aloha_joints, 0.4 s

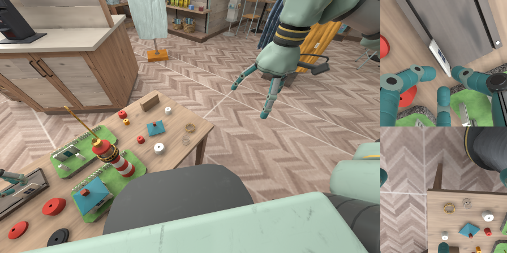R joints 114 57 -83 118 -117 136 91, 382 -279 1082, 0 0 -100, -23 97 0, 142, tips 0 -82 147, 71 41 147, -71 41 147. L joints 106 94 -116 96 -121 96 13, 322 606 836, 1 0 -100, 77 64 1, 24, tips 0 20 147, 17 -10 146, -17 -10 147. Torso joints 310. Base. Camera 98 -11 1338, 61 -10 -79, -17 -99 0
[1.851, 1.646, -2.022, 1.670, -2.118, 1.669, 0.225, 0.17, 0.000, 0.020, 0.147, 0.017, -0.010, 0.146, -0.017, -0.010, 0.147, 1.985, 0.995, -1.457, 2.055, -2.036, 2.371, 1.583, 1.00, 0.000, -0.082, 0.147, 0.071, 0.041, 0.147, -0.071, 0.041, 0.147, 0.310, 0.000, 0.000, 0.000]

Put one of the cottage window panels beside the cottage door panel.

[1.831, 1.663, -2.038, 1.664, -2.106, 1.624, 0.223, 0.17, 0.000, 0.020, 0.146, 0.017, -0.010, 0.146, -0.016, -0.010, 0.146, 1.985, 0.995, -1.457, 2.055, -2.036, 2.371, 1.582, 1.00, 0.000, -0.082, 0.147, 0.071, 0.041, 0.147, -0.071, 0.041, 0.147, 0.310, 0.000, 0.000, 0.000]
